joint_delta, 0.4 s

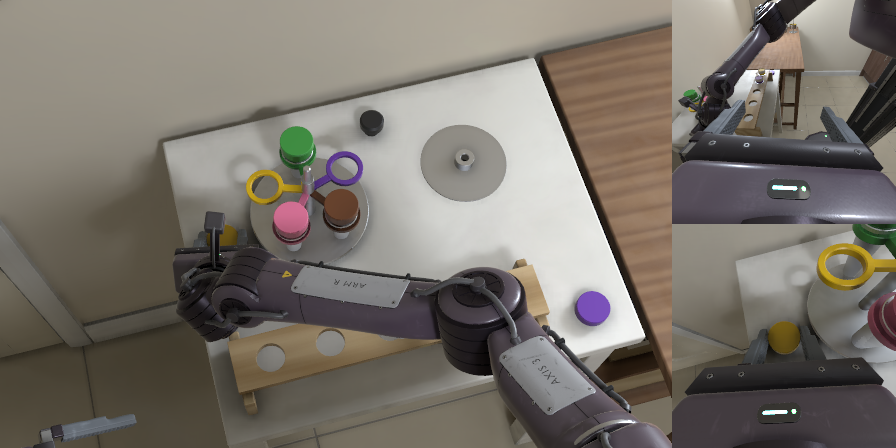R joints 59 12 -84 53 -32 -62 -51, 689 -126 18, 61 -37 -69, -52 -86 0, 45. L joints 63 69 -67 108 -55 55 -151, 402 123 287, -27 -91 -32, -94 32 -12, 110. Torso joints 790. Base. Camera 150 45 1323, 33 -22 -92, -57 -82 0

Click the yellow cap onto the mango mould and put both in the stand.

R519568539622427480500480 L500500500501501499501500 B500500500
